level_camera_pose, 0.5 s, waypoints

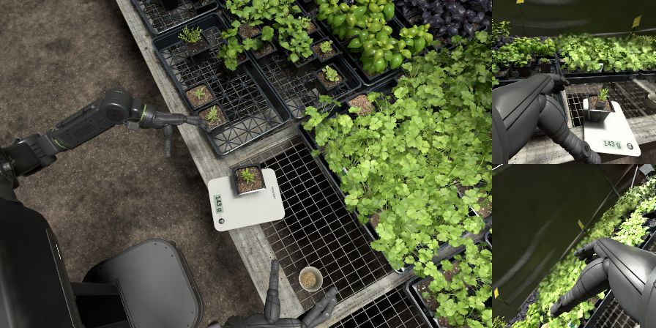R 92 561 19, 44 9 89, 90 -5 -44, 81, tips 13 -10 103, 18 89 104, 3 90 105, -11 90 102, -24 88 86. L -153 801 372, 45 68 -57, -83 7 -56, 81, tips 13 24 95, 18 -103 96, 3 -103 97, -10 -103 94, -24 -98 77. Camera 1007, 0 93 36, 100 0 0
R523640255544509589590495456081t500500500i500500500m500500500r500500500l500500500 L462700343545568443417507444081t500500500i500500500m500500500r500500500l500500500

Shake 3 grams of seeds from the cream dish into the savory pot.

R523640255544509589590494456081 L447697345547567442422501437081r500501501l500499499
